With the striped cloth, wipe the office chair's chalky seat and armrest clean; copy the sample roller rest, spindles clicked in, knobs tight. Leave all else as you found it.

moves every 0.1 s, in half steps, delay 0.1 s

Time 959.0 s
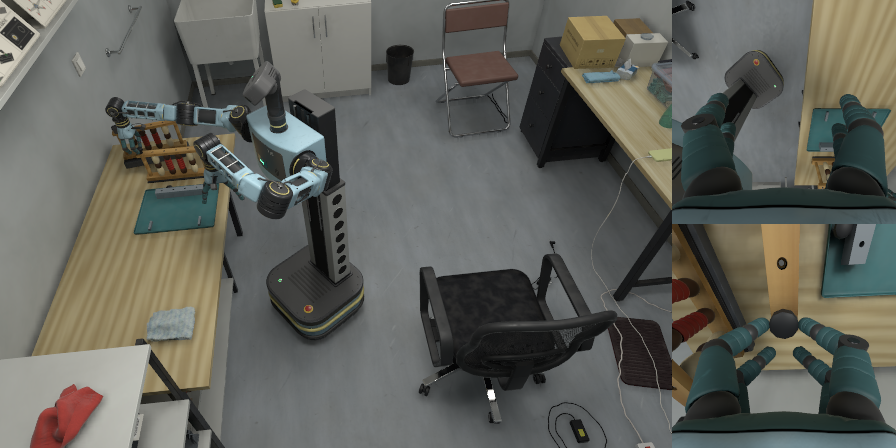C547 R249818676500600500503500400029t519477631i519523631m481517631r481484631e326773671 L382779550500600500400500492112t519566631i519434631m481434631r481566631e439740501

R504498502500522500500m500496500r500505500
R504498504500528500500m500496500r500505500
R506498504500528500500m500496500r500505500
R506498504500528500500m500496500r500505500
R506498504500528502500m500496500r500505500
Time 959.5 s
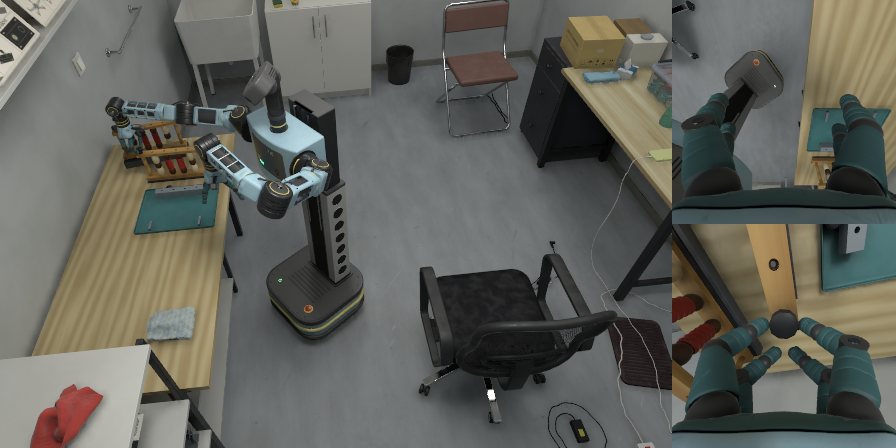C547 R249819677500600500485500401029t519477631i519523631m481511631r481491631e326772670 L382779550500600500400500492112t519566631i519434631m481434631r481566631e439740501

R506498502500528502500m500496500r500504500
R506498502500528500500t500506499i500491498m500493497r500507497
R506498502500528500500t500516494i500477491m500480489r500520488
R506498502500528500500t500524490i500465483m500470479r500530478
R508496505500528500500t500525488i500464480m500468477r500531476
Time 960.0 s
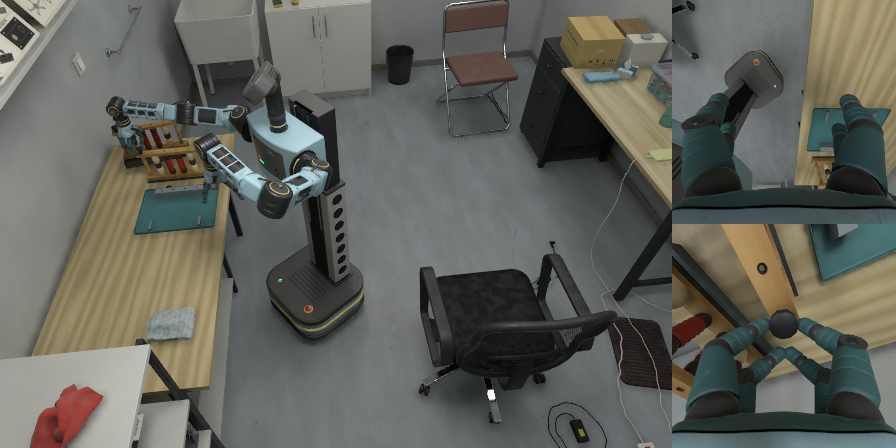C547 R250819678500600500465500407024t519480630i519520630m481507630r481496630e326773671 L382779550500600500400500492112t519566631i519434631m481434631r481566631e439740501

R508496503500530500500t500524489
R508496503500530500500m500469478
R508496503500530500500
R508496503500530500500
R510496503500530500500
